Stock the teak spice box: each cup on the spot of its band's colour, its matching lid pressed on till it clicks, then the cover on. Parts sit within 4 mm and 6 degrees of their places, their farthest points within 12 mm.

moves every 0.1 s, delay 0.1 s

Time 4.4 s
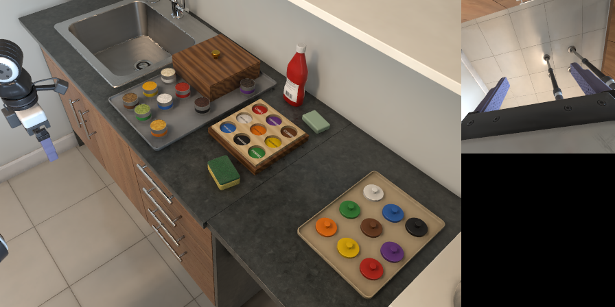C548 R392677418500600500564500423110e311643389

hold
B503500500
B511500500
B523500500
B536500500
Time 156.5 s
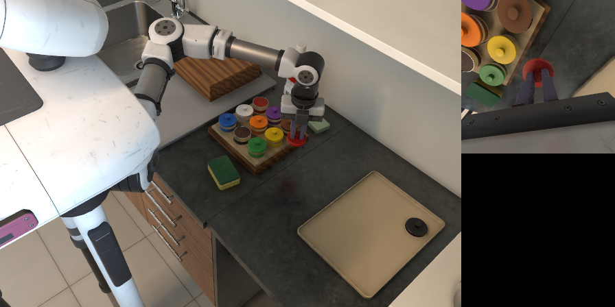C548 R547708464500600499599500490014e457646481

R477500554
R477502554
R476504554
R476505553
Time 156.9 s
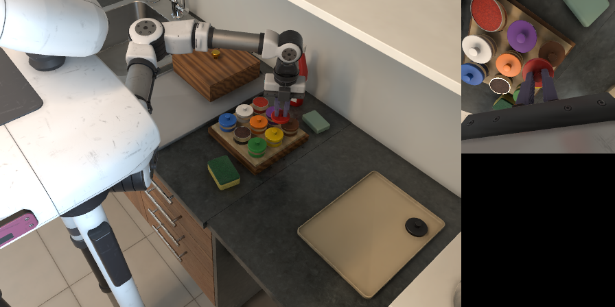C548 R537708486500600499599500490014e446648482

R478507550
R480510545
R485510533
R491508521
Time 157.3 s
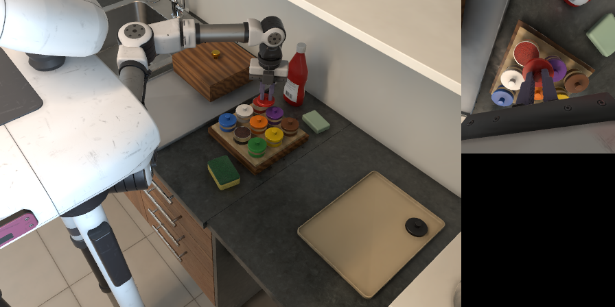C548 R527712505500600499599500490014e440651483

R496504510
hold
hold
hold
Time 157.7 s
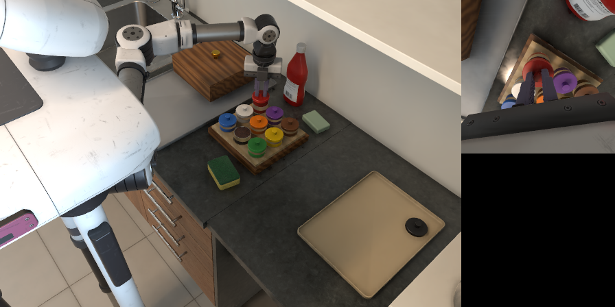C548 R526713509500600500599500490014e440652483

hold
R501505500
R501509500
R501511499
R501510499
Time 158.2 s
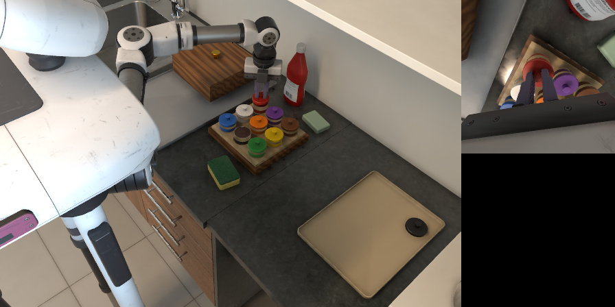C548 R526716509500600500599500490014e440653483

R500509500
R500508500
R500508500
R500509500
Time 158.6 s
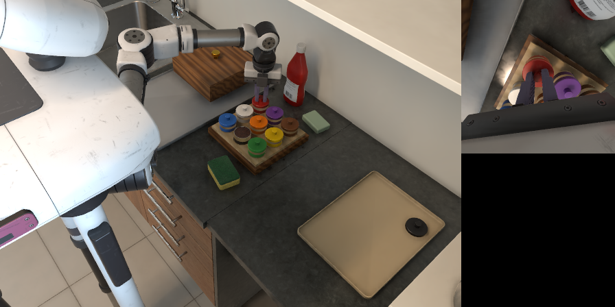C548 R526719509500600500599500490014e440655483

R500513500
R500516500
R500518501
R500520501
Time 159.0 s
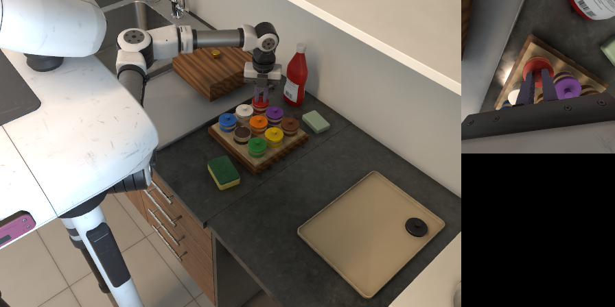C548 R526719509501600500599499490014e440655483

hold
R500519500
R500514500
R500508500
